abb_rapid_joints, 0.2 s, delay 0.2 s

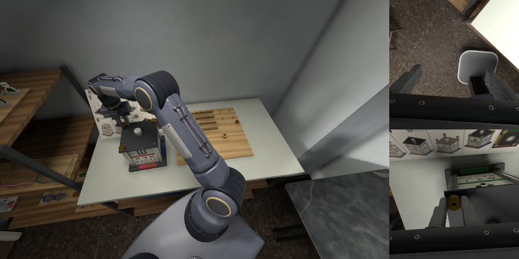R joints -19 54 -12 58 -11 73 48, 612 -109 1045, 0 0 -100, -55 -84 0, 23. L joints 4 9 -1 90 -20 79 -2, 424 332 1174, 0 0 -100, 0 -100 0, 110. Torso joints 594. Base. Head -42 52. Camera 29 -49 1601, 45 -41 -79, -67 -74 0
T_ROB_R: MoveAbsJ [-18.6,54.3,-11.7,57.6,-10.7,72.7,48.1], vmax, fine, tool0;
T_ROB_R: g_MoveTo 23.3;
T_ROB_L: MoveAbsJ [4.5,9.3,-1.2,90.1,-20.1,79.2,-2.1], vmax, fine, tool0;
T_ROB_L: g_MoveTo 110.0;
Set_torso [594.0];
Set_base [0.0,0.0,0.0];
Set_head [-42.2,52.0];

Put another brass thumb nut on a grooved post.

T_ROB_R: MoveAbsJ [-22.3,55.5,-20.1,57.4,-3.5,72.3,92.6], vmax, fine, tool0;
T_ROB_R: g_MoveTo 14.4;
